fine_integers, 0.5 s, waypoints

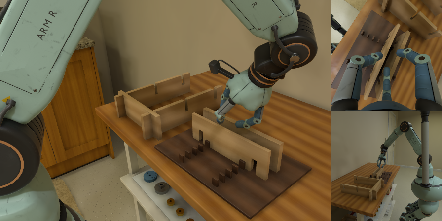R 414 134 969, -19 54 -82, 94 34 1, 42, tips 0 -19 147, 29 17 147, -30 17 146. Base. Camera 116 -414 1315, 23 86 -46, 95 -29 -7
41375,13398,96911,-15007,-21368,-4763,4223,0,-1920,14654,2918,1695,14676,-2967,1738,14629,0,0,0

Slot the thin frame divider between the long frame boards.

41272,13443,91083,-14953,-21224,-4730,4264,0,-1917,14658,2913,1683,14681,-2972,1770,14640,-3,-6,0
